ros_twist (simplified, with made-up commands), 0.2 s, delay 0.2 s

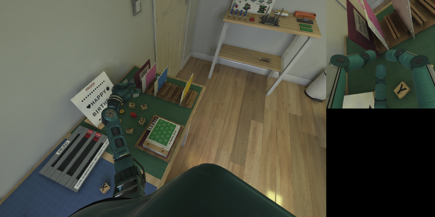R 558 -418 105, 22 -84 -50, -54 32 -78, 20, tips 0 -18 152, 16 9 153, -15 9 152. Base. Head -52 52. Camera 77 -59 672, 39 -49 -78, -78 -62 0

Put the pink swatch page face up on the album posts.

twist: {linear: {x: 0.023, y: -0.095, z: -0.058}, angular: {x: 0.00, y: 0.00, z: 0.00}}
gripper: {position: 0.020}
thumb: {thumb_x: 0.000, thumb_y: 0.000, thumb_z: 0.000}
index: {index_x: 0.000, index_y: 0.000, index_z: 0.000}
middle: {middle_x: 0.000, middle_y: 0.000, middle_z: 0.000}
cmd_vel: {linear: {x: 0.000, y: 0.000}, angular: {z: 0.00}}
head: {pan: 0.00, tilt: 0.00}
